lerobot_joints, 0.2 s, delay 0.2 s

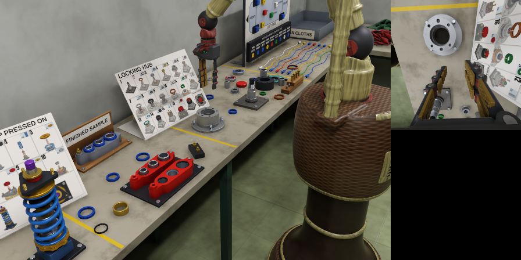R joints -18 21 29 89 2 40 92, 587 183 161, 0 2 -100, 97 25 0, 43. Torso joints 258. Base. Camera -621 1229 799, 69 -54 -48, -64 -77 -5
{"j1.pos": -17.5, "j2.pos": 21.2, "j3.pos": 28.8, "j4.pos": 89.4, "j5.pos": 1.7, "j6.pos": 40.1, "j7.pos": 91.7, "grip.pos": 33, "t1.pos": 257.7, "forward.pos": 0.0, "left.pos": 0.0, "turn_left.pos": 0.0}

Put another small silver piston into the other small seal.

{"j1.pos": -8.7, "j2.pos": 25.6, "j3.pos": 26.9, "j4.pos": 84.0, "j5.pos": 1.0, "j6.pos": 42.9, "j7.pos": 83.4, "grip.pos": 33, "t1.pos": 257.7, "forward.pos": 0.0, "left.pos": 0.0, "turn_left.pos": 0.0}
